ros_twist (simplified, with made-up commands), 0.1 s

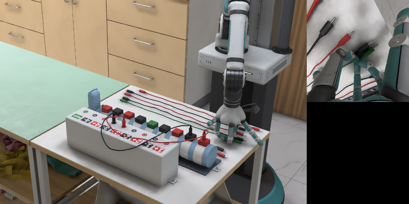R 496 240 2, 0 1 -100, 100 -7 0, 0, tips 0 -9 135, 113 -37 129, 6 5 135, -6 5 136, -112 -36 130. Base. Camera 1972 957 1006, -72 -52 -46, -59 81 1

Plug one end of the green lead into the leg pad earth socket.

twist: {linear: {x: 0.000, y: 0.000, z: 0.000}, angular: {x: 0.00, y: 0.00, z: 0.00}}
gripper: {position: 0.000}
thumb: {thumb_x: 0.000, thumb_y: 0.013, thumb_z: -0.012}
index: {index_x: -0.021, index_y: 0.010, index_z: 0.021}
middle: {middle_x: -0.011, middle_y: -0.011, middle_z: -0.011}
ring: {ring_x: 0.008, ring_y: -0.009, ring_z: -0.013}
little: {little_x: 0.034, little_y: 0.011, little_z: 0.034}
cmd_vel: {linear: {x: 0.000, y: 0.000}, angular: {z: 0.00}}
